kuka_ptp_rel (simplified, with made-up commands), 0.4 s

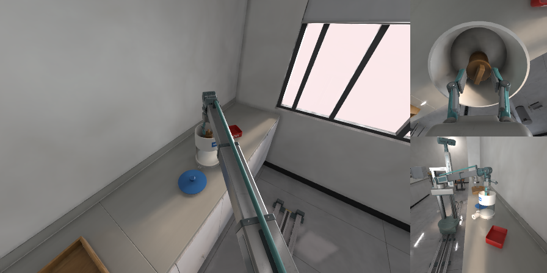R joints -47 100 242 242 0 -100 171, 680 684 256, 1 0 -100, 84 -55 0, 51. Torso joints 616. Base. Camera 24 222 833, 63 47 -61, 60 -80 0

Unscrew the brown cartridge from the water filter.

PTP_REL {A1 0.00, A2 0.00, A3 0.0, A4 0.0, A5 0.00, A6 -0.01, A7 0.11}
GRIP(12.0)
